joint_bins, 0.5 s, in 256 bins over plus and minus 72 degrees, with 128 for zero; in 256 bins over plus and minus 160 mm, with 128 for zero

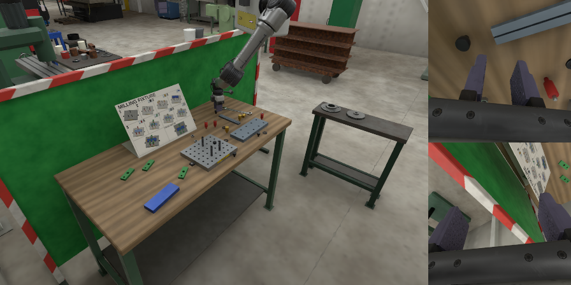R joints 92 34 -70 100 96 -111 67, 513 -150 1552, 0 0 -100, 0 100 0, 94. L joints 38 -1 -115 77 38 -65 100, 216 -87 951, 0 0 -100, 5 100 0, 35. Torso joints 727. Base. Camera 812 1341 1739, -30 -77 -57, -93 37 -1

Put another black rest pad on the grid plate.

128 128 128 128 128 128 128 255 122 114 128 106 131 132 122 94 128 128 128 128
